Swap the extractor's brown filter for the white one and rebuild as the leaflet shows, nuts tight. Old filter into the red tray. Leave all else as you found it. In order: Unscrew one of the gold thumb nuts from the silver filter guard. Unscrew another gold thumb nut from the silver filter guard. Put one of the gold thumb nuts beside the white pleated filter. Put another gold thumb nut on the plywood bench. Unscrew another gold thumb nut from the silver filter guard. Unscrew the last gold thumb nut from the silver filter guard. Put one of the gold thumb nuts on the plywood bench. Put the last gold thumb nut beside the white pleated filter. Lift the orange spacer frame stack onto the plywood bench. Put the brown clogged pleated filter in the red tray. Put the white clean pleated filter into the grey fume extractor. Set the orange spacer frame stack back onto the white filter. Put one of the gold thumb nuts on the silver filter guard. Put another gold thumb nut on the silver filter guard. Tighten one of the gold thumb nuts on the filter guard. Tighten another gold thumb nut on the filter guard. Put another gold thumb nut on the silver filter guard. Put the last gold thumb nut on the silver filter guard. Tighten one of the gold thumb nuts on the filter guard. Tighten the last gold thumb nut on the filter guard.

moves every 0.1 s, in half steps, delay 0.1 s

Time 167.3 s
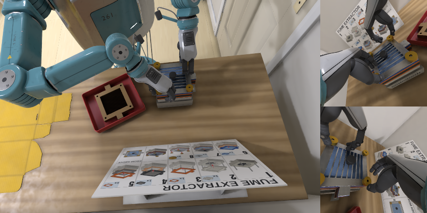C568 R488645316499600500587500451038t506517624i524570625m506570625e398601302 L509645343499600500484500599036t525480625i524430625m506429625e555615419

R489500553t513512500 L539502546t488494499
R451502539t506510499 L508502564t488488498
R441500500t499501500 L465498545t498497499
R454500463t497497500 L443498511t501500500
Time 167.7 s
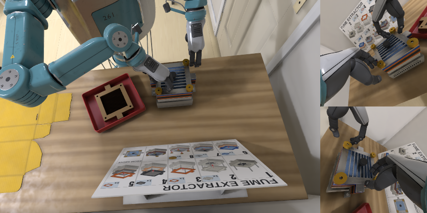C568 R484645325500600500587500451030t519526624i524570625m507572626e399601302 L515645352500600499483501598033t512476624i524428625m506429625e558614429

R460504442 L427502498t503501501
R468502447t498498500m498490498 L430502488i501510499
R514500460t499499500 L465500461i500511499
R561498480i498491499m500499500 L516500440i500503500m501510498e491492472
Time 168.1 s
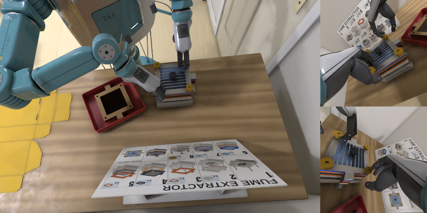C568 R478645315500600500587500451034t516523624i525575626m506570625e388601301 L503645350500600500483500598035t515477625i524429625m506424626e555616421

R565500505i499497500m500501500 L545502456i500500501m500503500
R541502526i500500501 L549500487i500498500
R530500538i500501500m500501500 L548498500i500499500m500499500
R524502544t508507500 L550502511t491496499
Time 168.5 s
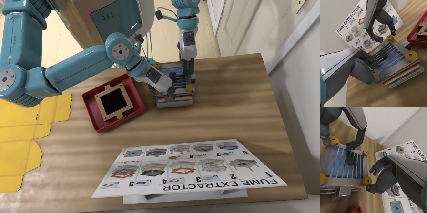C568 R488645317499600500587501451039t508516624i523570626m506570625e398601302 L509645343499600500484500599038t523482625i524430625m506430625e555615419

R488502548t509511500 L538502544t489491498
R449502538t505509499 L506500565t489488497
R439498502t500501500 L463498546t498497499
R454498463 L443500511t501501500
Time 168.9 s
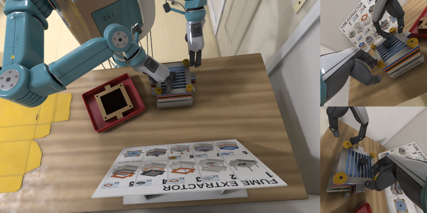C568 R484645325500600500587500451031t517525624i523570625m506573626e399602302 L514645352500600499483501598033t512475623i524427626m506429625e558614429

R459502441t498498500 L428502496t503502501
R468502447m499490498 L431500490i501511499
R515500461t499499500 L461500459i500512498e483498452
R558500479i499492499m500499500 L503502438i500507499m504510499
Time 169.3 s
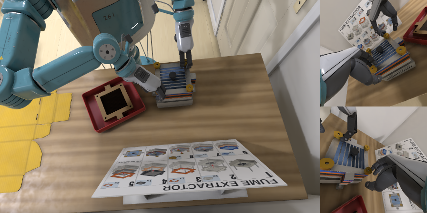C568 R479646315500600500587500451034t516523624i524574626m506570625e389602301 L505645350500600499482500598037t515477624i524428626m505422626e556616421

R564500504i500497500m500501500 L543500456i501500500
R544502527i501500500 L549500487i500498501m500501500
R530498538i500501500 L548498500
R522500545t509507500i500501500 L550502511t491497500i500499500
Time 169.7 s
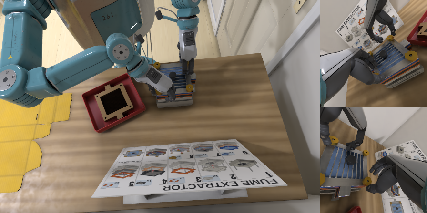C568 R488645317499600500587501451039t506516624i524570625m507571625e398602302 L509645343499600500484500599035t525480625i524430625m507430625e555615419

R488500551t511511500 L542502547t489496500
R452502541t507510499 L519502569t482496500
R444500503t501502500 L473500546t487495499
R453500464t498499500 L443500511t497499499
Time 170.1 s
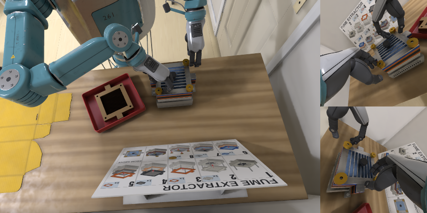C568 R484646325500600499587500451031t518525624i524571625m507571625e399602302 L515646352500600499482501598034t516477625i524428625m506430625e558614429

R457502442 L426500496
R466502441m498491498 L419500486t502501500i502505499
R513500454t499499500m498491498 L458500458i501513499e482498450
R558498479i498492499m499498500 L504502440i501507499m503509498
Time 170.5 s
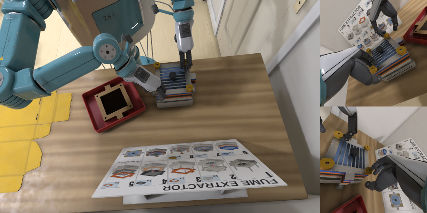C568 R479646315500600500587500451034t516524624i525575626m507571625e389602301 L504646350500600500482500598037t514477624i523428625m505423627e556616421

R564500506m500501501 L545500456i501501500
R532502524500496500500i500499500 L542502492500498500500i500499500
R494500528499486498500i500501500 L520498523499486498500m500499500
R479502523500472500500t507506500 L507502533499470498500t492497500i500499500m500499500
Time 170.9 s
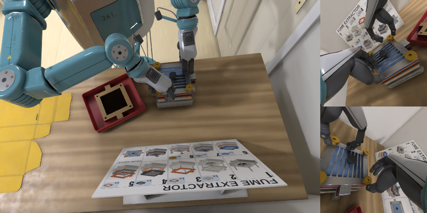C568 R487645317499600500588500453037t510518624i524570625m506571626e397602302 L509646344499600500482500598034t523478624i524430625m506430625e555615419

R483502514500448500500t505505500 L504502524500446500500t491498500
R491500504502438499500t502502500 L495500508500438500500t497499500
R498498497502458499500t499500500 L496498498499458498500t501500500
R501498497500484500500t499499500
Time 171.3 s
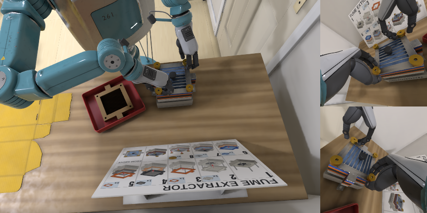C568 R484646319500600500599500486032t516524624i523571625m506571626e391602302 L509646348500600500449500586033t513477624i524430625m506429625e553616415

hold
R500500500
hold
hold
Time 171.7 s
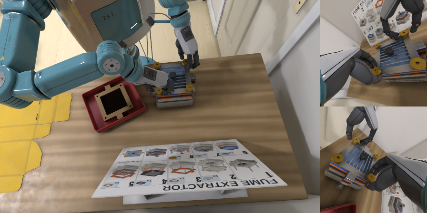C568 R485646319500600500599500489033t515523624i523571625m506571626e391602302 L510646348500600499446501584033t515477624i524430625m506429625e552617413

Rt500504500i500497500m500495500 Lt500496500i500503500m500504500
Rt500505500i500496500m500494500 Lt500495500i500504500m500505500
Rt500505500m500494500 Lt500495500m500505500
Rt500505500i500496500m500494499 Lt500495500i500504500m500505500
Rt500505500i500496501m500494500 Lt500496500i500504500m500505500
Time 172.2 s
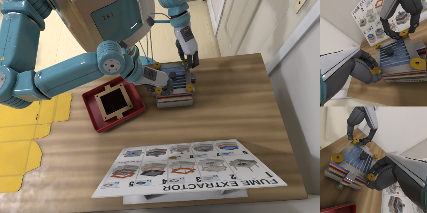C568 R485646319500600500599500489024t515527625i523568625m506565626e391602302 L510646348500600499446501584024t515473624i524433625m506433625e552617413

Rt500499500i500496500m500499500 Lt500501500i500504500m500505500
Ri500495500 Li500504501m500499500
Rt500504499i500498499m500497499 Lt501490497i499503499m500504498
Rt501517496i499493498m500491497 Lt502477493i498508497m500510496
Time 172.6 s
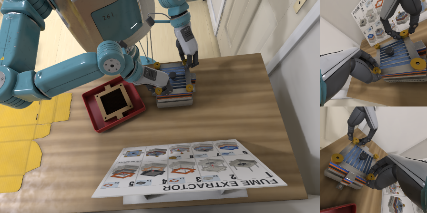C568 R485646319500600500599500489021t515527625i524563626m506563626e391602302 L510646347500600499446501584021t515472625i524437626m506436626e552617413

Rt502525492i498489496m499487495 Lt502476492i498509496m499511495
R498500501500504500500t502524492i498488496 L500500500500504500500i498510496m499511495
R500500500500518500500 L500500500501518502500
R500500500500532500500 L500500500501532502500
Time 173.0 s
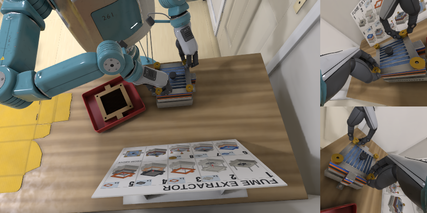C568 R484646319500600500599500487016t515530624i524563625m506561626e391602302 L510646348500600500449500586017t515469624i523437625m506437625e552617413

R500500500500540500500 L500500500500538500500i499510497m500510496e517490534
R500500500500540500500t505524491i498488496m500487494 L500500500500540500500t500476491i499511496m500511495
R500500500500540500500t507527489i498487495m500486493 L500500500500540500500t499473490i498513496m500512495
R500500500500540500500t508530488i498486495m499484492 L499500498498540501500t498471488i498514495m500514494
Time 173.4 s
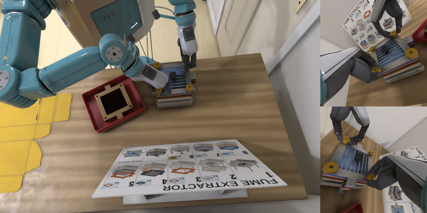C568 R485646319500600500592500461016t512531624i524561625m506562626e393602302 L510646348500600500473500596016t519468624i524437625m505438624e555615420

R500500500500540500500t509532487i498485495m499483492 L499500498498540501500t497471487
R500500500500540500500 L500500500500540500500i498514495
R500500500500540500500t511532487 L500500500500540500500t495471487
R500500500500540500500m499482491 L497500499500540500500
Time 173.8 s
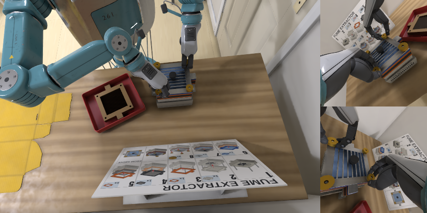C568 R485646319500600500577500436015t510531624i525560625m507562626e398602302 L510646348500600500501500600014t522467624i523437625m505439624e557615425

R500500500500540500500 L497500499501540502500t491472488i498515495
R498500501500536500500t513532486 L498500501501536502500
R498500501498522501500 L500498500500522500500t489472488
Rt515532486
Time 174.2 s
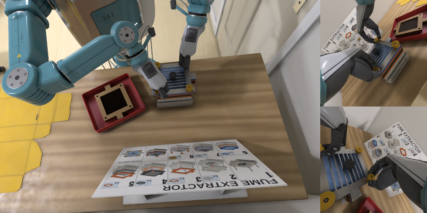C568 R485646319500600500559500419015t509531624i525559625m509562626e405602304 L510646348499600500526500597012t524466623i523438625m505440624e558614428

R500500500501502502500 Lt487473487i499513495
Rt517532486i496487494m496480490 Lt486473487
hold
Rt516530488i496488495m496481491 Lt490475489i498510496
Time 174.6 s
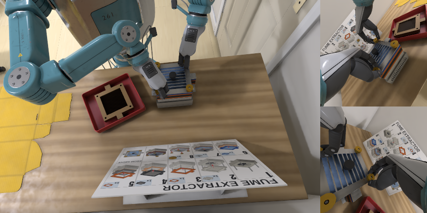C568 R485646319499600500558500418015t510531624i525560625m510562626e406602304 L510646348500600500527500596012t524466623i524439624m505439624e558614428

Rt507514496i498494498m498492497 Lt493489497i499504499m501505498
Rt499500500i500499500m500501500 Lt500501500i500499500m500500501
Rt499499500i501500500 L500500500i500499500m500499500
Rt500499500i500501500m501501500 Lt499501500i500499500m500498500
